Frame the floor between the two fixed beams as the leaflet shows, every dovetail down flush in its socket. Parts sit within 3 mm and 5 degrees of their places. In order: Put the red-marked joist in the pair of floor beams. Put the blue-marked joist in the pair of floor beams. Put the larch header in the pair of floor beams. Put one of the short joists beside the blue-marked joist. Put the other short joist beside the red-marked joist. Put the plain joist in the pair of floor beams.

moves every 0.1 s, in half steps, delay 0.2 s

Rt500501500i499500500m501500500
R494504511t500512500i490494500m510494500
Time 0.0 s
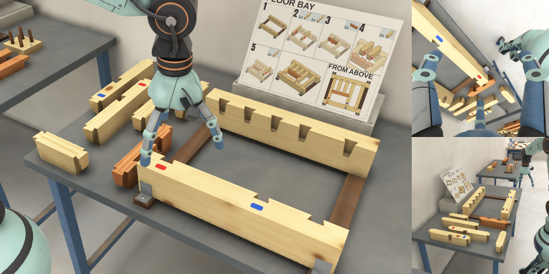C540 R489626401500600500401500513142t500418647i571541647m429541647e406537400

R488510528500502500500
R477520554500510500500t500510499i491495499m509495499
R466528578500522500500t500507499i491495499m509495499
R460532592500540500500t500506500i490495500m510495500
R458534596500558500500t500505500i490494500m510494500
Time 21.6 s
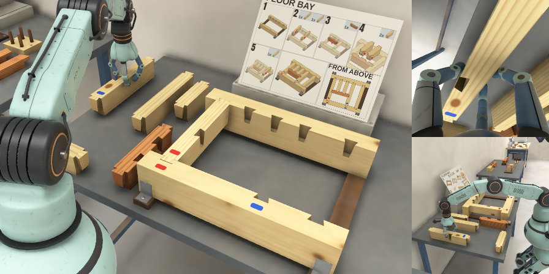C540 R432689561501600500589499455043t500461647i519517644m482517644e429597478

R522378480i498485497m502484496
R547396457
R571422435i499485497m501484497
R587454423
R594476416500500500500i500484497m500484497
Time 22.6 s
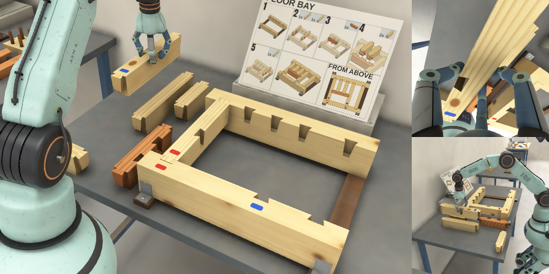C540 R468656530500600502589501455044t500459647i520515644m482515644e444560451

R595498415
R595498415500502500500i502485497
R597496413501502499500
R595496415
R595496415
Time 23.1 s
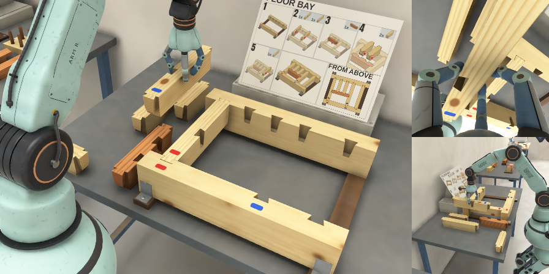C540 R491656508500600503589501454043t500459647i520514644m482515644e452552438

R594496416501500499500
R595496415
R596498412
R597498413500500500500
R597496413
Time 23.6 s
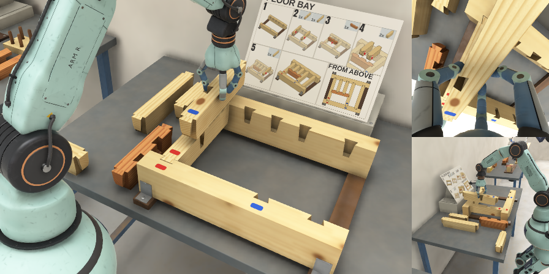C540 R517656484501600505589502454043t500459647i520514644m482514644e461551429

R595496415501500499500
R595498415
R592498417
R584500425
R573502435
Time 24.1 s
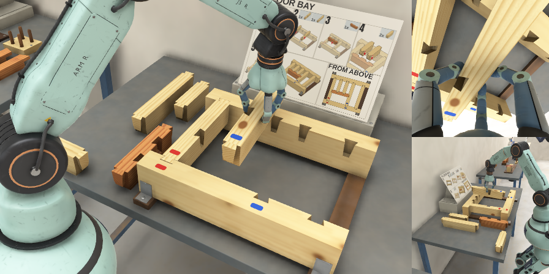C540 R544656461501600506589502454043t500459647i520514644m482514644e474555421

R551510453
R531514472
R513508488
hold
hold
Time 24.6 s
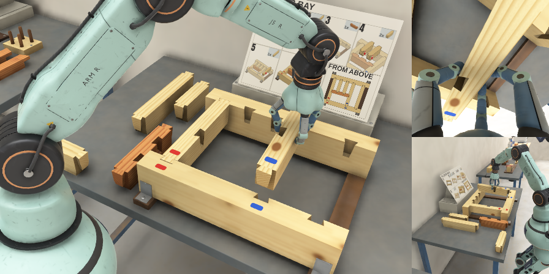C540 R558658447501600506589502454043t500459647i520514644m482514644e482560418

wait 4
R499498501
hold
hold
hold
R499518499500502500500
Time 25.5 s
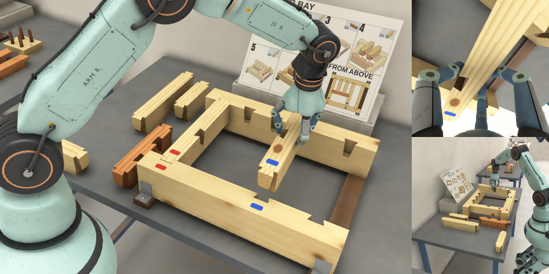C540 R558658447501600506589502454043t500459647i520514644m482514644e482560418

R497538497499502499500
R499538499
R500526500
R499520501
R499516501
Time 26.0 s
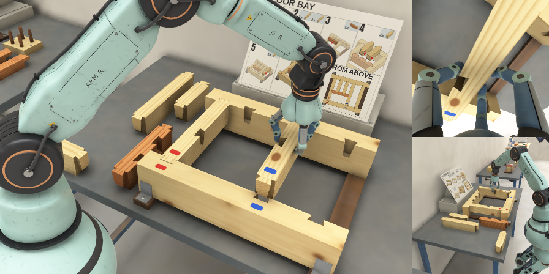C540 R558666447502600505588501453043t500459647i520514644m482514644e484563419

R500510500
R499506499499500501500
R499506499496500501500
R500506500494500503500
R501506501494500503500
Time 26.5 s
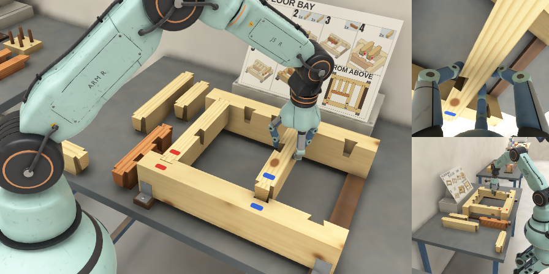C540 R558670447501600503588500453043t500458647i520514644m482514644e485564420

R501506501494500503500
R500504500497500503500
hold
hold
hold
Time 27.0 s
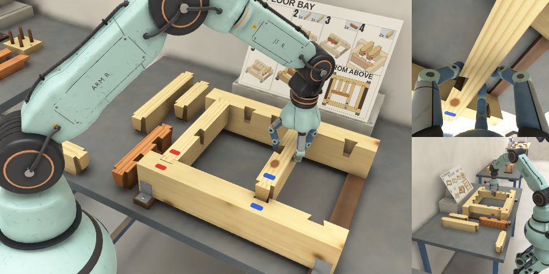C540 R558672447499600500588501453043t500458647i520514644m482514644e487567421

hold
R500508500
R501520501
R503526500
R501528499
R501526501
R499526501t500526492i503486498m499485497
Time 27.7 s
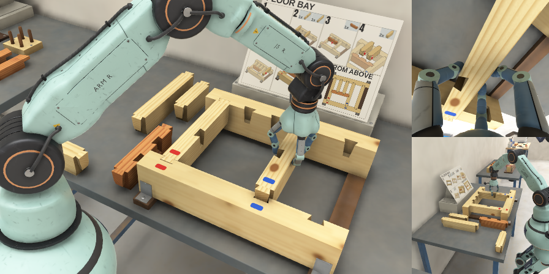C540 R559677447499600500588501453043t500458647i520514644m482514644e489569422

R500520500
R500516500
hold
R501504501
hold
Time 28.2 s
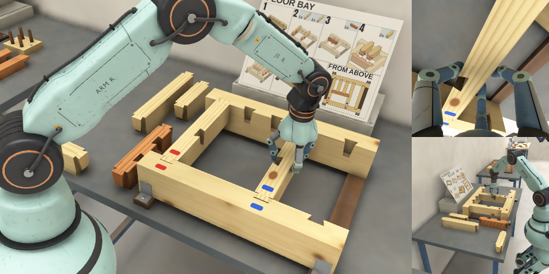C540 R559682447499600500588501453043t500458647i520514644m482514644e490572422

hold
Rt500513497i499496499m501495499
Rt500500501i499500500m501500500
R500502500t500498500i502501500m498501500
Rt500496500i505501500m496501500
Rt500491499i517507501m483507501
Rt500488499i523510502m474511502
Rt500494500i517508502m480508502
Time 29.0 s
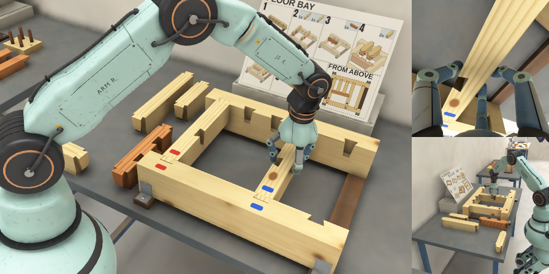C540 R559683447499600500588501453055t500452647i526517644m477517644e491572422

Rt500502500i508504501m490503501
R500496500t500505500i501500501m499499500
R500478500t500505500
R496458501t500501500i498498500m502498500
R481434504t500507499i490494498m510494499
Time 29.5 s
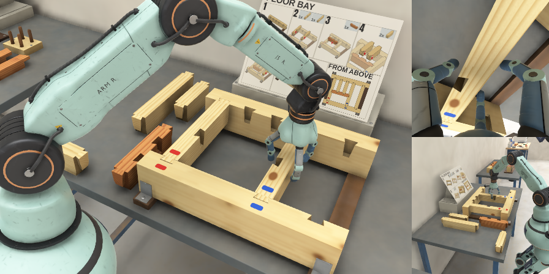C540 R559682447499600500588501453082t500449647i541524647m459524646e490571422

R460426510t500504500i495497500m505497500
R421450518t500501500i503502500m498502500
R387484525
R371498529
R370500527
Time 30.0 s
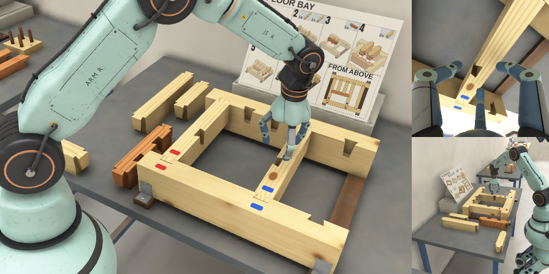C540 R546668450500600500588500453073t500454647i538522646m462522646e476557421

R373500527499502501500
R371500529
R373502527
R369502529
R370500527
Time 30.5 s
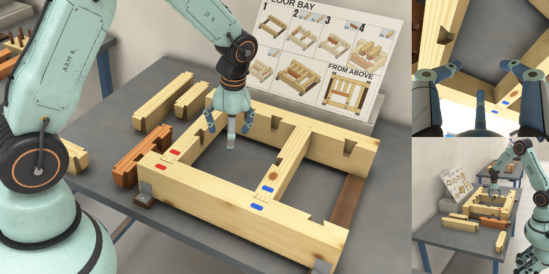C540 R507668459500600499588499453078t500453647i541524646m460524646e456545421

R371502529
R373510527
R380522526
R404544523501500501500
R431564517
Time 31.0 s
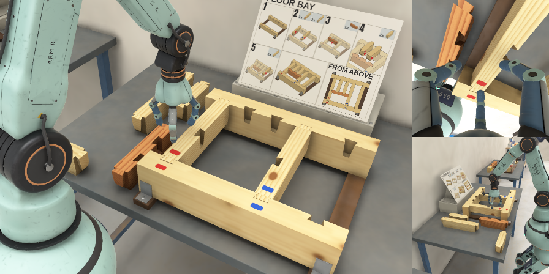C540 R473670467501600499588499453078t500453647i541524646m460524646e441540420

R464562508
R487550504
R496528501
R500508500500500500500
hold
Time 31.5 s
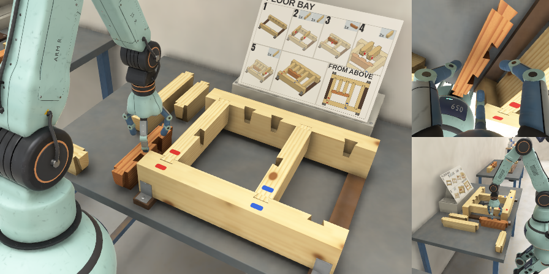C540 R463683469500600499588500453078t500453647i541524646m460524646e443545430

hold
hold
hold
R499516499
R499532499501498501500
R499540499
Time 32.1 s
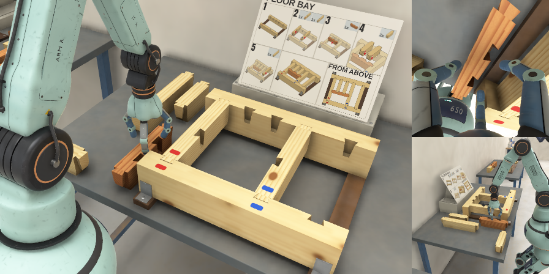C540 R463685469500600500588499453078t500453647i541524646m460524646e444546431

R501538499t500506500i495497500m505497500
R501534499t500512500i490494500m510494500
R500524500t500512500i490494500m510494500
R500512500t500499500i490494500m510494500
Rt500501499i499500500m500499500
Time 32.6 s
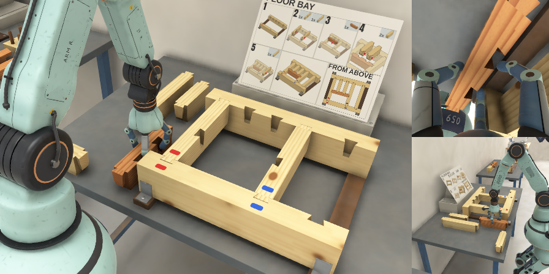C540 R463694469500600500589500453062t500461647i534520646m467520646e448551438

Rt500509498i493495498m506494498
Rt500519495i487491495m512491495
Rt500522494i481487493m518487493
R500500500i486487494
Rt500523493i490486495m511486495
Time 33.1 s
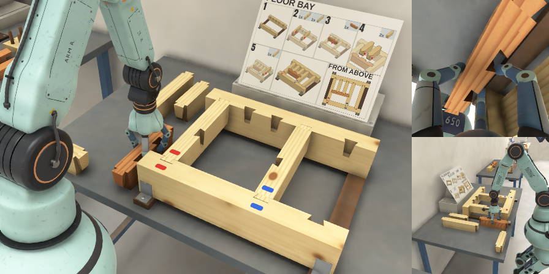C540 R463694468500600500589500453048t500462646i522518644m478518644e448551438

Rt500521494i494485496m507485496
Ri494484496m505484496
hold
R500498500i495484495m505484495
R500480500
R500454500i496484496m504484496
R497420500t500523493i497484496m503484496
R499392499
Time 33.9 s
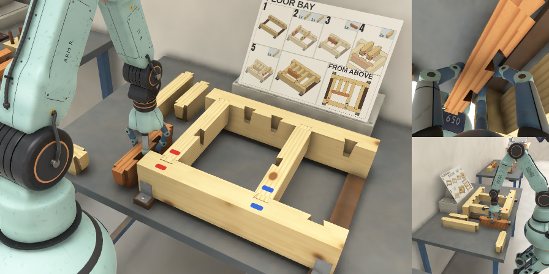C540 R463690469500600500589500454047t500460647i522516644m479516644e446548435

R509374498i498484496m502484496
R526376498500498500500
R561400495500492500500i499484497m501484497
R594432492499482501500i487490494m512490494
R602466493500456503500
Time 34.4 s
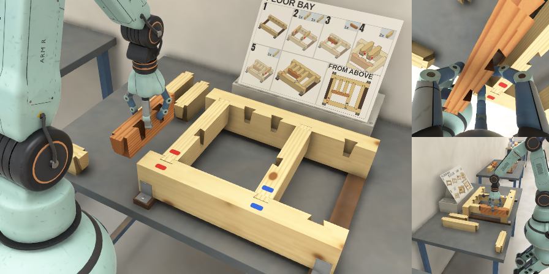C540 R469660468500600501590500456047t500459647i523515644m478515644e436537413

R594488492500432503500
R590498491501420501500i492487494m509488494
R585498492501416501500i494487495m507487495
R584498491504414502500
R582498492504414502500i495486496m506486496
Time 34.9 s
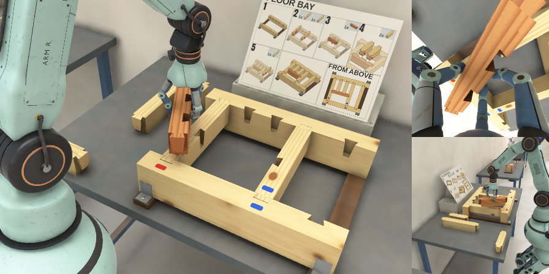C540 R494656465497600500599503515043t500461647i518517643m482517643e446540417

R582498492504416502500
R581500493504420502500
R578500493506428500500
R574502492504442499500i496485495m505485495
R558510492501464499500
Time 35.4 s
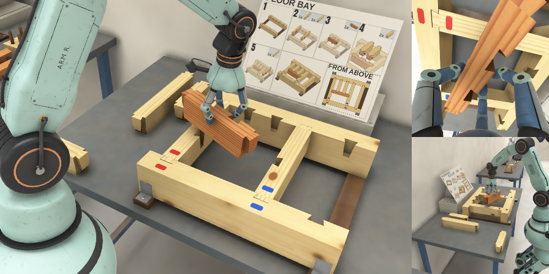C540 R517656463493600501561503579043t500461647i518517643m483517644e459547421

R540516496500484500500
R520510498
hold
Ri497485496m503485495
hold
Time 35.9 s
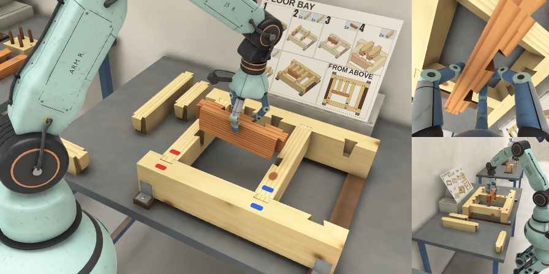C540 R526659462493600501547502588043t500461647i518516643m483516643e466551423

hold
R501518501497498500500
R500538500m502485496
R500538500
R500526500499500501500i498485497m502485497
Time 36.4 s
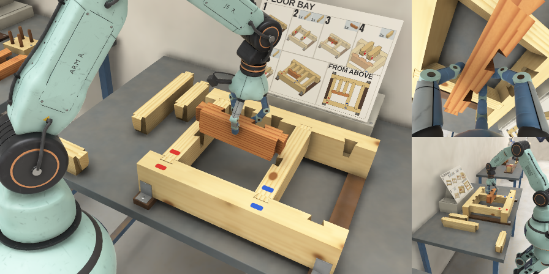C540 R526663462493600500546503589043t500460647i518516643m482516643e468553424

R497520500i492490495m508490495
R499518501
R500512500499500499500
R501506499499500496500
R500504500497500494500
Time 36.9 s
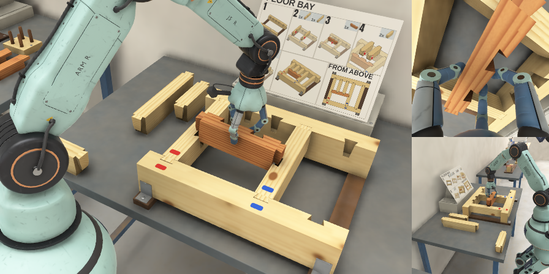C540 R526669462493600499546504589043t500461647i517517643m483517643e470555426

R499506501497500494500
R499506501497500494500
R499506501496500493500
hold
hold
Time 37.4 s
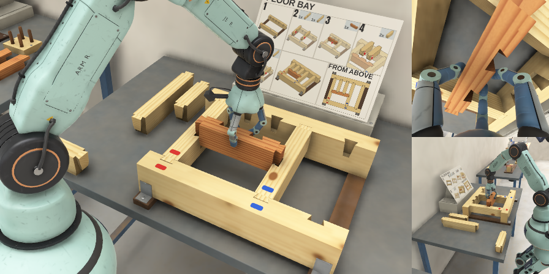C540 R526671462499600497546504589042t500461647i517517643m483517643e469555427

hold
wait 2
R499510499
R497522497499500501500
R497530497
R499530499
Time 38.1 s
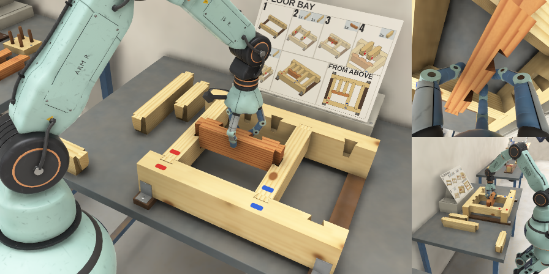C540 R525674462499600496546504589042t500461647i517517643m484518643e470556428

R500528500
R500524500
R500520500
R499516499
R499508499
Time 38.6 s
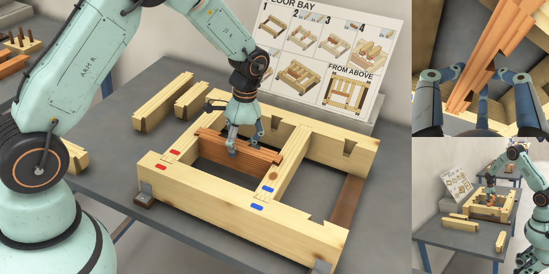C540 R525682462499600496546504589042t500461647i517517643m484517643e473559430

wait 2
Rt500511497i497494498m503494498
Rt500501500i499500500m501500500
Rt500498500i502501500m498501500
Rt500496500i504502500m496502500
Rt500490500i516506502m484506502
Rt500487500i524509503m476510503
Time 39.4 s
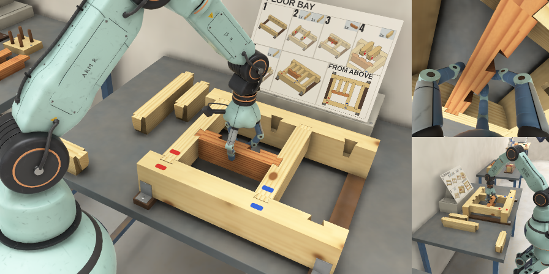C540 R525683462499600496546505589047t500459647i518520642m483520642e473560430

Rt500494500i521505503m479505503
Rt500501500i512501502m488501502
R500494500t500503500m495498501
R500476500
R494458500
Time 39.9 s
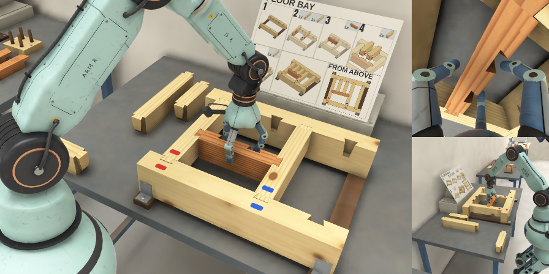C540 R525682462499600496546505589082t500451647i542525646m458525646e473559430

R476438503
R450432505t500495500i505502500m496502500
R413450506
R385476508m496502500
R374492511501502501500
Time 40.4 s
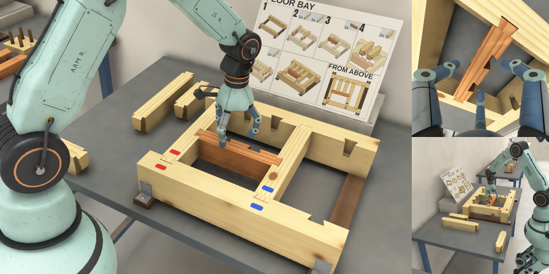C540 R514668463499600496546504589088t500448647i545526647m455526647e461549425

R371498510
R371500510501500501500
R371500510501500501500
R371502510501502501500
R369502509
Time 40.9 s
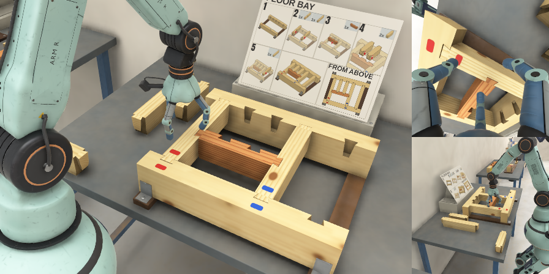C540 R480667466500600497547503588091t500446647i547527646m454527647e443541420

R371500510503500503500
R371500510503500503500
R372502509501502501500
R371502510501502501500
R369500512
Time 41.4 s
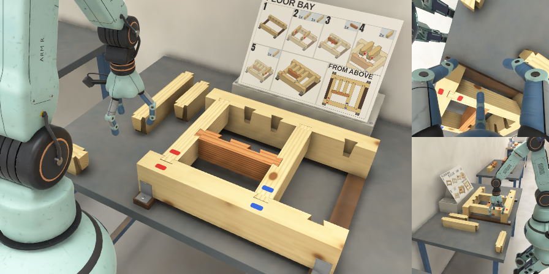C540 R441667469501600498548501588092t500446647i547527646m454527647e432537415

R369502512503500503500
R374512511
R381526509501502504500
R408550509
R436566507
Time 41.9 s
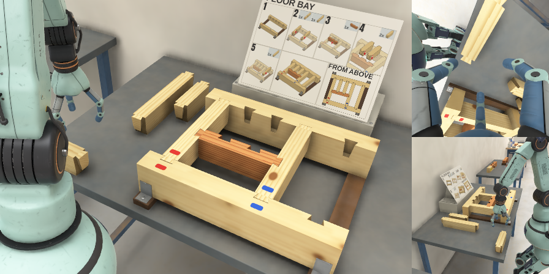C540 R410669471501600500548500588092t500446647i547527646m454527647e424538419

R466562504
R487546501501500501500
R497524500
hold
hold
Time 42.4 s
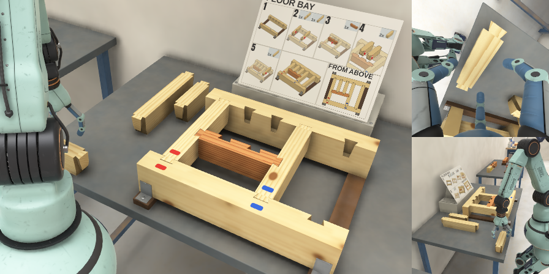C540 R401683472500600500549500587092t500446647i547527646m453527647e419544433

hold
hold
R500518500
R500534500
R500542500
R500540500t500506500i495497500m505497500
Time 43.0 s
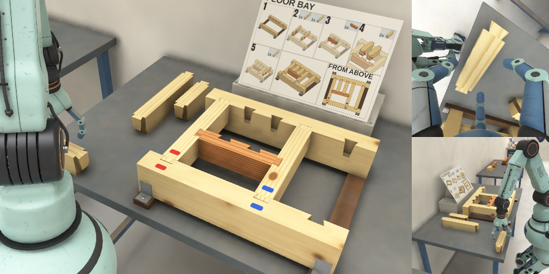C540 R401686472500600500548500588092t500446647i547527646m453527647e418546436

R500534500t500512500i489494500m510494500
R500526500t500512500m510494500
R500514500t500512500i490494500m510494500
R500504500t500512500i490494500m510494500
Rt500500499i490494500m510494500
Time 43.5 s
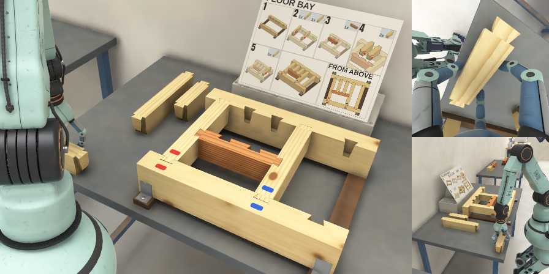C540 R401694472500600500549500587064t500461647i535520647m465520647e416551443

Rt500498499i501500500m510493500
Rm511492499
Rt500511498i493495498m504496498
Rt500520496i482489494m509493495
Rt500525493i477486491m514489492
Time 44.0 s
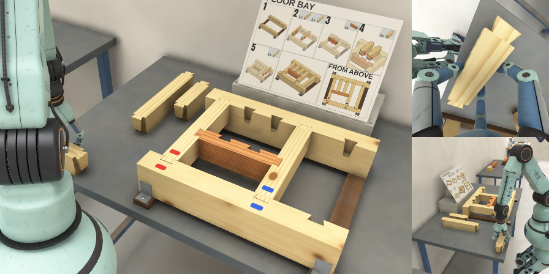C540 R401694472500600500548500587054t500460647i529518646m475517647e416551443

Ri484486493m514486492
Ri492486495m511485493
R500496500t500520494i496485496m507485495
R500478500i497484496m506484495
R500456500
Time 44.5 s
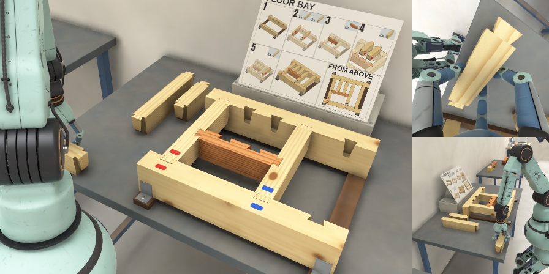C540 R401694472500600500548500587045t500461647i519517644m480517644e416550443

R500426500i489488494m511488494
R503398500499498501500
R514382501499494501500
R533384500500490500500
R565406503499480499500
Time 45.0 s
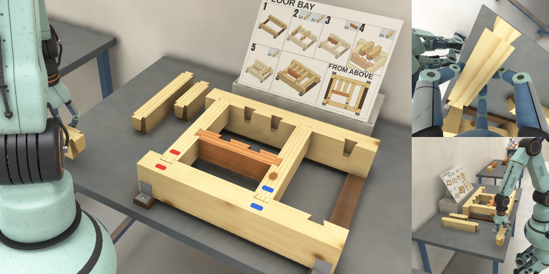C540 R404669472499600501546500589042t500460647i517516643m483516643e422540424

R597430505497470500500
R619460508497462500500
R624484508497456500500
R627496508497452500500
R630498508499452499500
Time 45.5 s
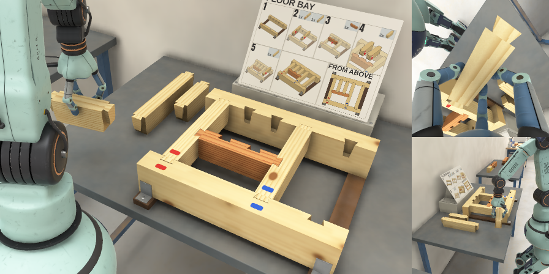C540 R428657473498600499519501598042t500460647i516516643m483516643e428535409

R630500508499452499500
R629500507497452497500
R629500507497454497500
R629500507499454499500
R629500507499452499500
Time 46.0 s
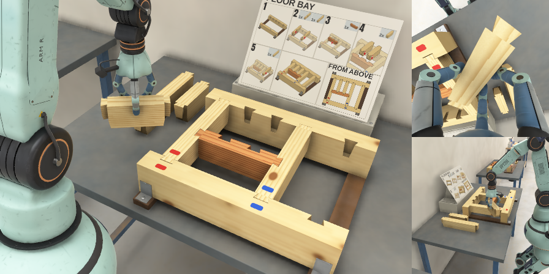C540 R467656475498600497470503595042t500460647i516516643m483516643e436538416

R629500507499452499500
R631500507497452500500
R631500507499452501500
R631502507499452501500
R630502505499454499500
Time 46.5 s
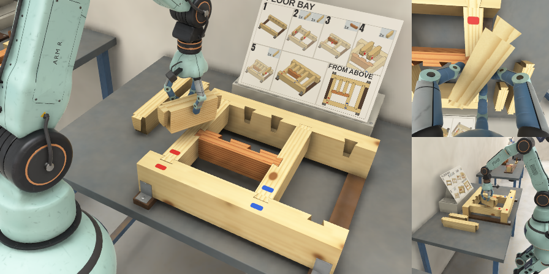C540 R498656477498600495435502576042t500460647i516516643m483516643e451545426

R630500505499458499500
R629500507500464500500
R620504506500476500500
R602508504499486499500
R573514503
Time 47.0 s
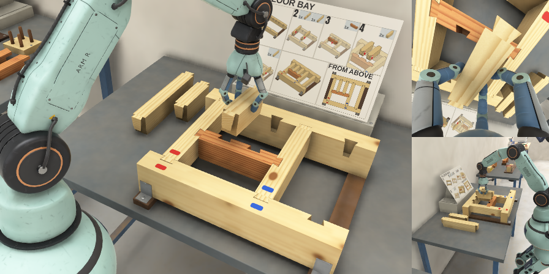C540 R534657478498600493412501548041t500460647i516516643m483516643e470559433

R544516500500498497500
R521512499
Rt500522494i494487495m507488495
hold
hold
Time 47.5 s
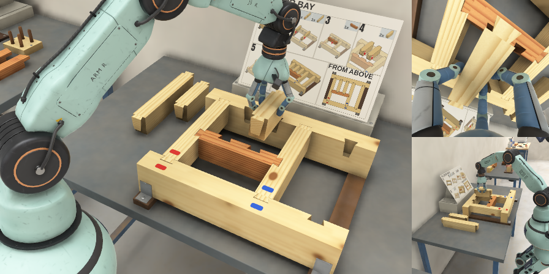C540 R543660478499600493411502546041t500460647i516516643m484516643e478566435

hold
R499510496499498499500
R499520493496498496500
R499524496
R499524499
R500522500
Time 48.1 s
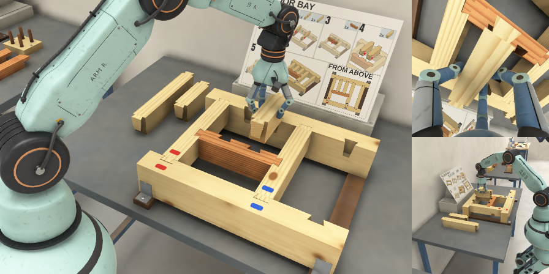C540 R542663477501600491411504545041t500460647i516516643m484516643e477567435

R500522500
R500522500501500499500
R500522500
R500520497504500496500
R500518497507500496500
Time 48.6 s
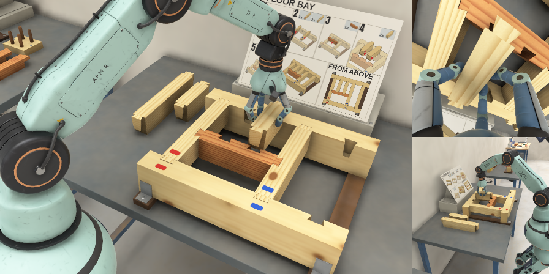C540 R542670477501600492411505545041t500460647i516516643m484516643e479569436

R497516497507500496500
R499520499506500497500
R499524499
R499528499501500499500
R500530500
